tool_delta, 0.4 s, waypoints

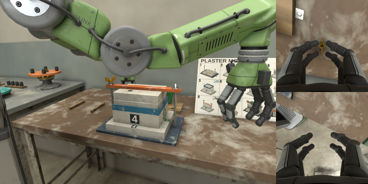R 268 208 409, 0 100 0, 100 0 10, 48, tips 18 -32 147, 18 32 147, -18 31 147, -18 -31 147. L -72 330 1045, 0 100 0, -99 0 10, 19, tips 19 17 146, 18 -18 147, -18 -17 147, -18 18 146. Base. Camera 371, -1 29 96, 100 4 0

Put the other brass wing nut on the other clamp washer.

R500500500500500500501t500500500i500500500m500500500r500500500 L500500518500500500485t500493501i500509500m500509500r500493501 B500500500
